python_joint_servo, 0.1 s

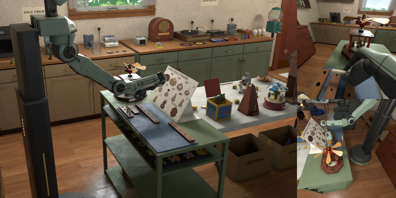R joints -5 44 50 47 -105 -53, 624 209 876, -51 12 -85, 22 97 0, 0, tips 19 41 148, 22 67 150, 8 54 76, -14 51 67. Torso joints 626. Base. Camera -416 -1707 1772, 47 79 -38, 86 -51 1
arm.servo_j([-0.089, 0.767, 0.878, 0.815, -1.834, -0.922])
arm.gripper.move(0.000)
arm.move_thumb(0.019, 0.041, 0.148)
arm.move_index(0.022, 0.067, 0.150)
arm.move_middle(0.008, 0.054, 0.076)
arm.move_ring(-0.014, 0.051, 0.067)
torso.move(0.626)
base.move(0.000, 0.000, 0.000)

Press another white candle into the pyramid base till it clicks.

arm.servo_j([-0.108, 0.722, 1.040, 0.809, -1.856, -0.886])
arm.move_thumb(0.023, 0.067, 0.138)
arm.move_index(0.027, 0.042, 0.138)
arm.move_ring(-0.013, 0.051, 0.067)
